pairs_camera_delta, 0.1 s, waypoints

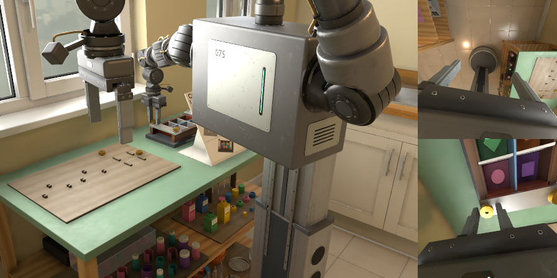R -243 -83 1774, -2 93 38, 78 25 -57, 35. L -169 -24 675, -2 92 38, -62 -31 72, 110. Base. Camera 693, 2 -92 -38

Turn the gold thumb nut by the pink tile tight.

R: position x=-1 y=+0 z=+0 rotation rx=+0.7 ry=-26.7 rz=-11.2 | L: position x=-1 y=-1 z=+0 | base forward=+0 left=+0 turn_left=+0.0
